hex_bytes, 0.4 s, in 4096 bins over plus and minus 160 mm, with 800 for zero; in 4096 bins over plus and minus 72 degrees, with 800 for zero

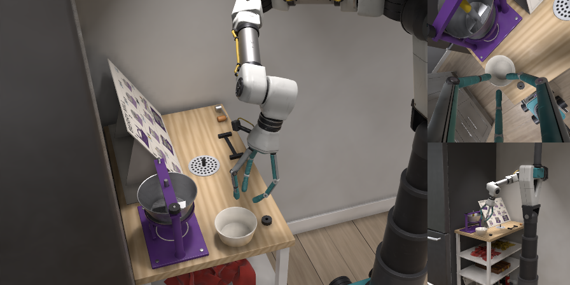R 46 967 1004, -28 94 -18, 80 33 50, 41, tips 0 -27 199, 23 13 199, -23 14 199. Base. Camera 1109, -2 62 79, 100 4 0

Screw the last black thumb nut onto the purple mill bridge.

765ABD9B268D756451C43800800800800800800800800800800800800
